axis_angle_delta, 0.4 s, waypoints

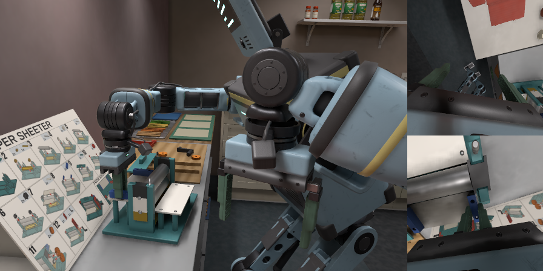R 543 23 110, -1 0 -100, 40 92 0, 15. L 329 418 240, 0 0 -100, 70 -71 -1, 110. Base. Camera 506 747 471, -24 -93 -27, -97 24 3

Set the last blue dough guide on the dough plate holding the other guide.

right position: 0.0 0.0 0.0; gripper: 3.0
left position: 0.0 0.0 0.0
base: 0.0 0.0 0.0
